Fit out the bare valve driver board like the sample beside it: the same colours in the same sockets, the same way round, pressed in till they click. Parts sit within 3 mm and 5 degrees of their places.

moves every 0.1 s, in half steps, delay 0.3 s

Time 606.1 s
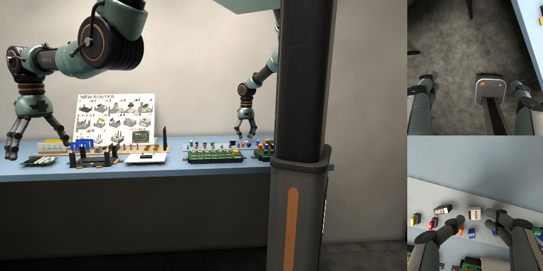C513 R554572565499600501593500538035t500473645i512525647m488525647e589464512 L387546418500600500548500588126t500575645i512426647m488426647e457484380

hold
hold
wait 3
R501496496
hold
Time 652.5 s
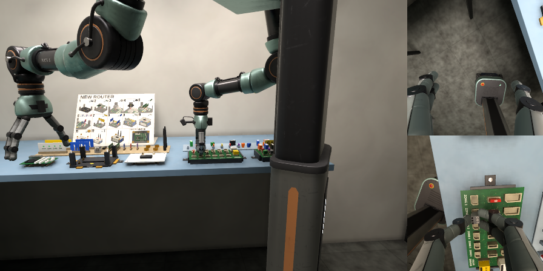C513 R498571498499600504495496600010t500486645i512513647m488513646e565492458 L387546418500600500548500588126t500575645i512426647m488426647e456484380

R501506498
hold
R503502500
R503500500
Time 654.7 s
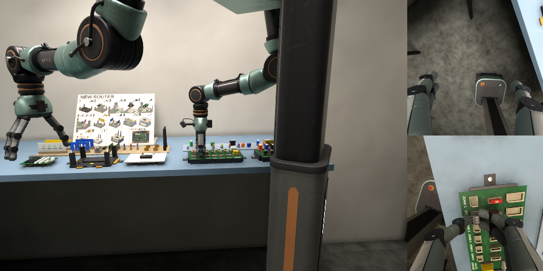C513 R498573498500600504498496600012t500484645i512513647m488513646e565492459 L387546418500600500548500588126t500575645i512426647m488426647e456484380

Ri500503500
hold
R503496500m500501501
R503490500499500502500
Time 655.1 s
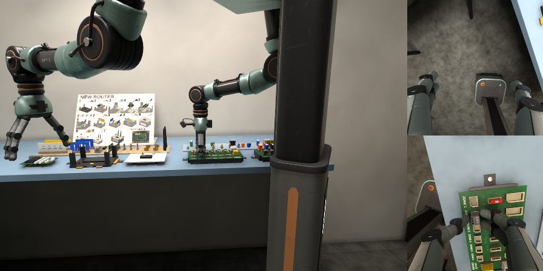C513 R498573498500600504498496600019t500481645i512517647m488517646e565492459 L387546418500600500548500588126t500575645i512426647m488426647e456484380

R502484501497500500500
R502478501496500499500
R501478506
R501484516497500500500
R501492521
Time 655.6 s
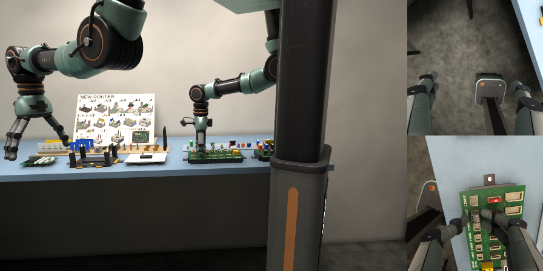C513 R498571498499600503498497600020t500481645i512518647m488518647e566492460 L387546418500600500548500588126t500575645i512426647m488426647e456484380

R502498524
R501502518
R500504510
R503508502
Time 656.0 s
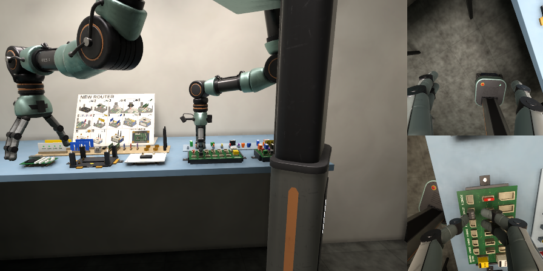C513 R498568501500600501498499600020t500481645i512518647m488518647e566492464 L387546418500600500548500588126t500575645i512426647m488426647e456484380

R504516498
R507522498
R510530497
R511532498t500497502
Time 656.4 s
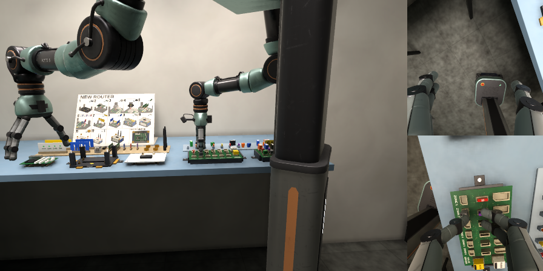C513 R498570503499600501498499600020t500481645i512518647m488518647e566492466 L387546418500600500548500588126t500575645i512426647m488426647e456483380

R512534501
Rt500493505
R511532508t500492506
R513530510t500490507
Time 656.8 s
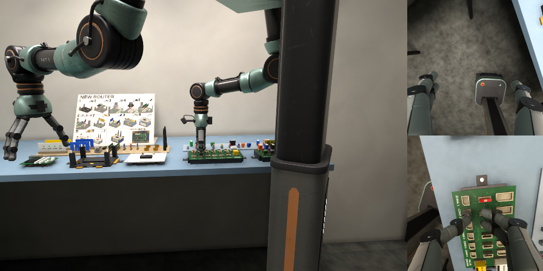C513 R498571502499600500498500600016t500485642i512518647m488518647e565492466 L387546417500600500548500588126t500575645i512426647m488426647e456483380

R511528508t500489507
R508522506t500489507
R505510506t500489507
R504506505t500489506
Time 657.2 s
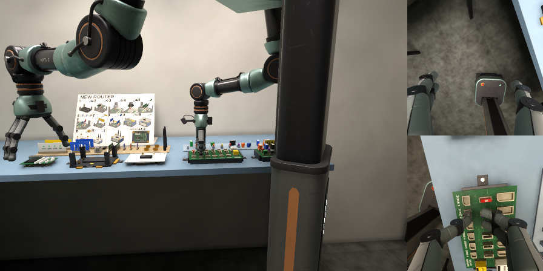C513 R498570502498600499498501600017t500484643i512518647m488518647e566492467 L387546417500600500548500588126t500575645i512426647m488426647e456483380

Rt500490505
Rt500491503
R504512495
hold
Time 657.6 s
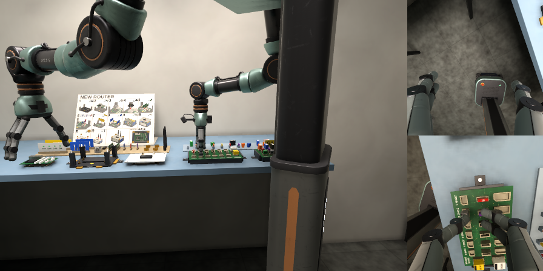C513 R498569504500600500498500600021t500480647i512518647m488518647e566492467 L387546418500600500548500587126t500575645i512426647m488426647e456483380

Rt500493501
R504506495
R504492495t500493501
R508480499t500494501
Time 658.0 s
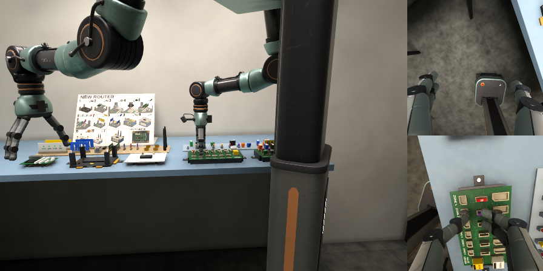C513 R498569504499600500498500600022t500479648i512518647m488518647e566492467 L387546418500600500548500588126t500575645i512426647m488426647e456483380

R517478508t500501499
R535484527t500506498
R560492553t500506498
R581498575500498500500t500505498
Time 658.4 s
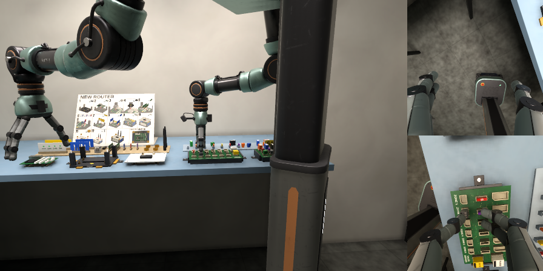C513 R498567504500600501498499600028t500473648i512518647m488518647e568491467 L386546418500600500548500588126t500575645i512426647m488426647e456484380

R595500587500496500500
R598500592500496500500
R597498591500496500500
R598498589500496500500
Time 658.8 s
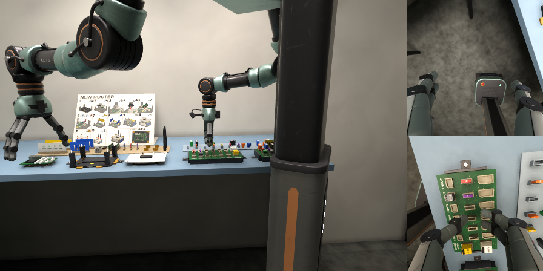C513 R511566516500600501497499600022t500480646i512518647m488518647e582484484 L387546418500600500548500588126t500575645i512426647m488426647e456484380

R597498587
R596506585502498501500
R586520578
R572528564500498500500
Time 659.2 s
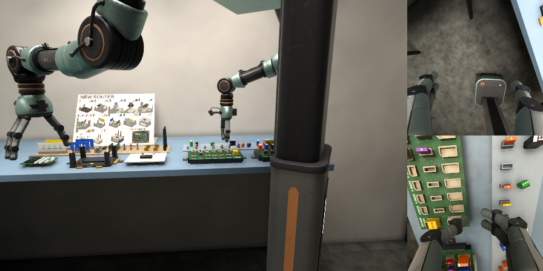C513 R532566535500600501494499600021t500480645i512518647m488518647e594467503 L387546418500600500548500588126t500575645i512426647m488426647e456483380

R542526537
R522518517
hold
R501500498
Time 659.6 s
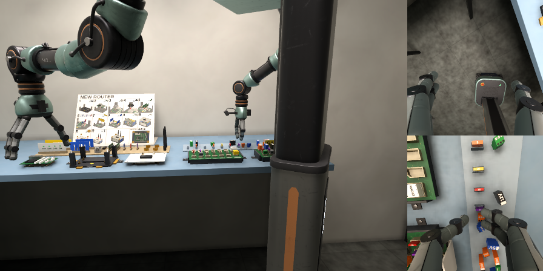C513 R548570551499600500493500600021t500480645i512518647m488518647e594463508 L387546418500600500548500588126t500575645i512426647m488426647e456483380

hold
hold
hold
hold
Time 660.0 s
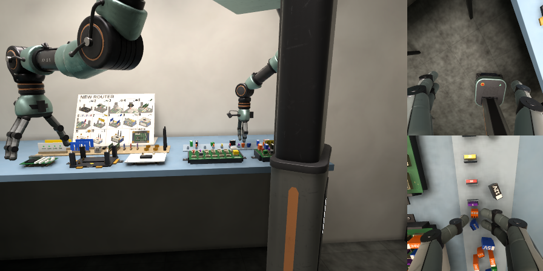C513 R549572552499600501493499600021t500480645i512518647m488518647e594463508 L387546418500600500548500588126t500575645i512426647m488426647e456483380

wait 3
R501500496500504500500
R501506496500510500500
R502512497500512500500
R502516497501510498500
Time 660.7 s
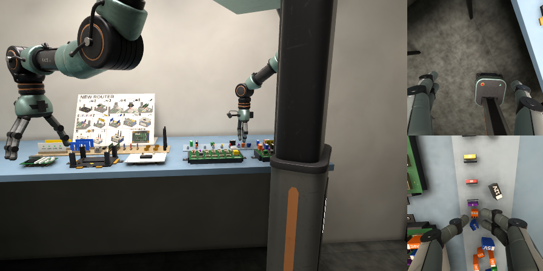C513 R549572552499600501494499600021t500480645i512518647m488518647e594464508 L387546418500600500548500588126t500575645i512426647m488426647e456483380

R500518497502506501500
R500516497t500504500i500496500m500495500
R501512498t500505500i500495500m500494500
R500506497t500505500i500495500
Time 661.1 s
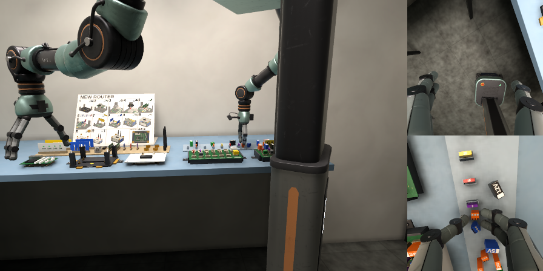C513 R549576552499600501501499600021t500480645i512518647m488518647e592467506 L387546418500600500548500588126t500575645i512426647m488426647e456483380

R500502497t500501500i500499500m500498500
R501498498501500498500t500504499i500497499m500497499
R501498498t500505498i500496498m500496498
Rt500506498i500495498m500495498
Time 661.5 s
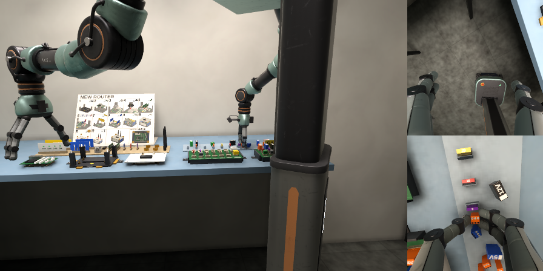C513 R549578552499600501501499600012t500485646i512514647m488513647e591468505 L387546418500600500548500588126t500575645i512426647m488426647e456483380

hold
Ri500496499
R501496498
R502484497
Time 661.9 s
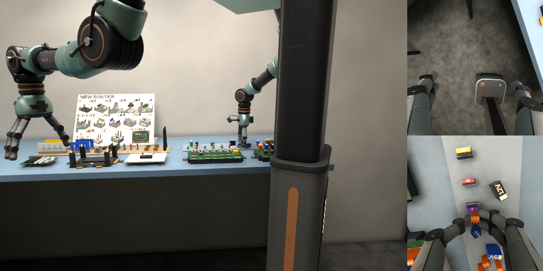C513 R549578552500600501501499600010t500486645i512513646m488513646e590469505 L387546418500600500548500588126t500575645i512426647m488426647e456483380

R501468496500502500500
R498446493500506500500
R492434484500514500500
R479446459500534500500
R462470431500556500500
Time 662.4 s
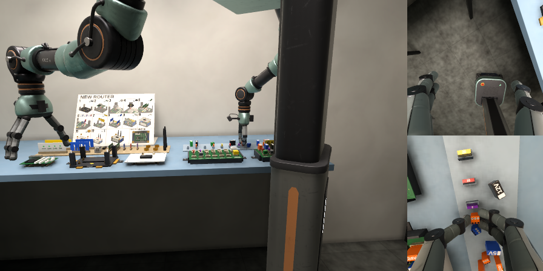C513 R549574551500600501502499600010t500486645i512513646m488513646e594463508 L387546418500600500548500588126t500575645i512426647m488426647e456484380

R449488406500572500500
R440496394500582500500
R440498391500584500500
R436498389500586500500
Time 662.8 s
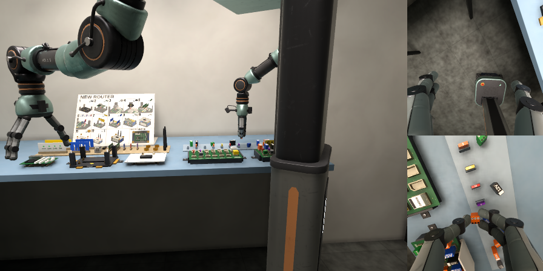C513 R544565542500600501531499595010t500486645i512513646m488513646e599460506 L387546418500600500548500588126t500575645i512426647m488426647e456484380

R437500392500586500500
R438504393501584498500
R446514406501576498500
R455524420500568500500
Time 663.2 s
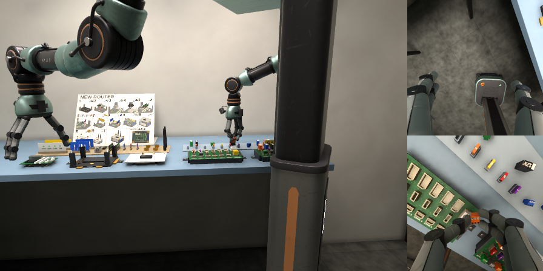C513 R531565519501600501579498561010t500486645i512513646m488513646e595474487 L387546418500600500548500588126t500575645i512426647m488426647e456483380

R472526451500546500500
R488522476500522500500
R498512493502508501500
hold
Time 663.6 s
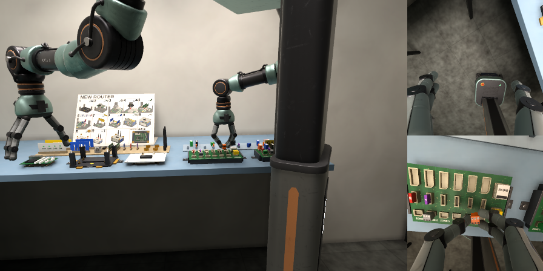C513 R520568501502600501599498513010t500486645i512513646m488512646e586484467 L387546418500600500548500588126t500575645i512426647m488426647e456483380

R501500498500500500500
R501498498
hold
R501498498
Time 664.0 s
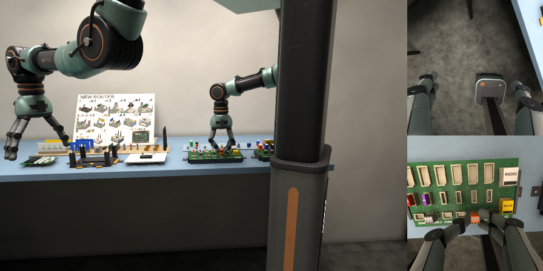C513 R519571500502600501600497507010t500486645i512513646m488513646e585485465 L387546418500600500548500588126t500575645i512426647m488426647e456483380

hold
hold
R501500498500502500500
R501500498500504500500
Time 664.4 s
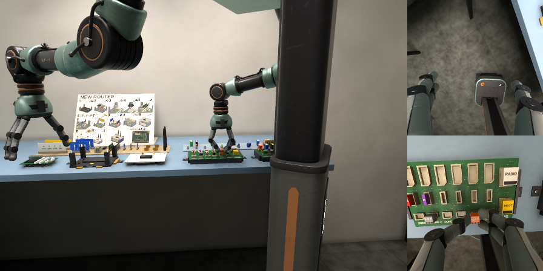C513 R519571500503600501600497508010t500486645i512513646m488513646e584485465 L387546418500600500548500588126t500575645i512426647m488426647e456483380

R501502498
R501504498500502500500
R503504500
R503504500
R503504500
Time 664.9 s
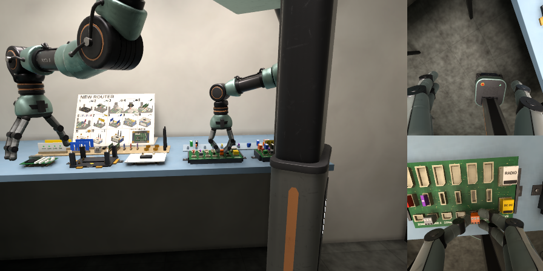C513 R519572499503600501600497506010t500486645i512513646m488513646e584485465 L387546418500600500548500588126t500575645i512426647m488426647e456483380

R502502497
R502502497
hold
R501502498
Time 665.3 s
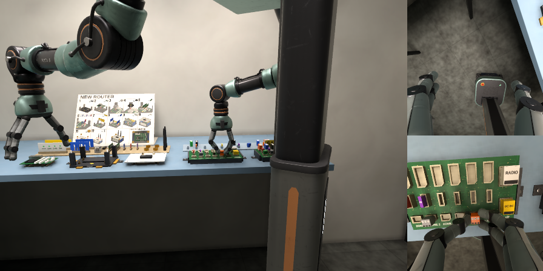C513 R519572499503600501600497505010t500486645i512513646m488513646e584485465 L387546418500600500548500588126t500575645i512426647m488426647e456483380

hold
hold
R502500501
hold
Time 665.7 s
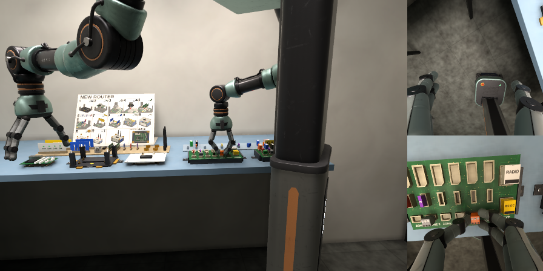C513 R519573499503600501600497505010t500486645i512513646m488512646e584485465 L387546418500600500548500588126t500575645i512426647m488426647e456483380

R501500498
hold
hold
hold
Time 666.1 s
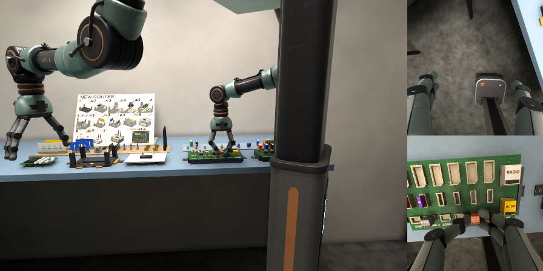C513 R519573499503600501600497505010t500486645i512513646m488512646e583485465 L387546418500600500548500588126t500575645i512426647m488426647e456483380

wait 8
R501498498
hold
R501500498
hold
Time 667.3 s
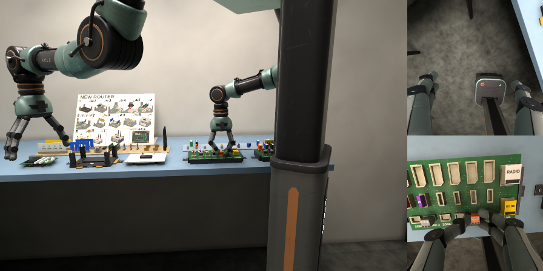C513 R519573499503600501600497505010t500486645i512513646m488512646e583486465 L387546418500600500548500588126t500575645i512426647m488426647e456483380

hold
hold
hold
hold
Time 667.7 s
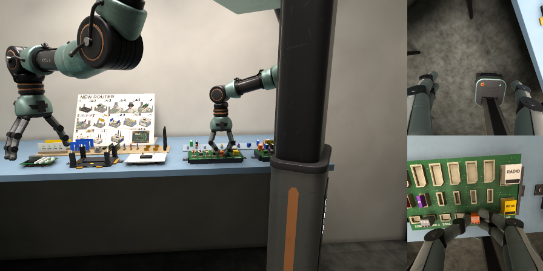C513 R519573499503600501600497505010t500486645i512513646m488512646e583486465 L387546418500600500548500588126t500575645i512426647m488426647e456483380

hold
hold
R503494500
R503490500
R501488498
R501488498
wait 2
